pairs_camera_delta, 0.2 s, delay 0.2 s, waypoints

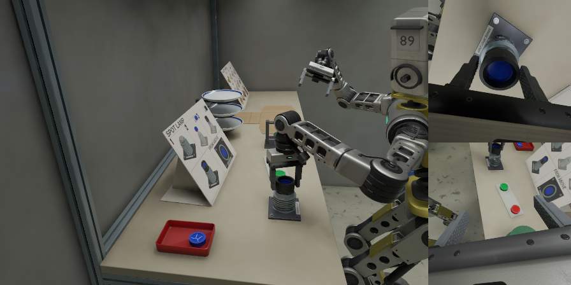R 426 -232 1290, -39 80 -45, -92 -38 12, 110. L 226 133 959, 6 92 39, -99 11 -10, 68. Base. Camera 602, -5 -92 -39

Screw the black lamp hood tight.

R: position x=+0 y=+0 z=+0 | L: position x=+0 y=+0 z=+0 rotation rx=-0.2 ry=-4.1 rz=-1.7 | base forward=+0 left=+0 turn_left=+0.0
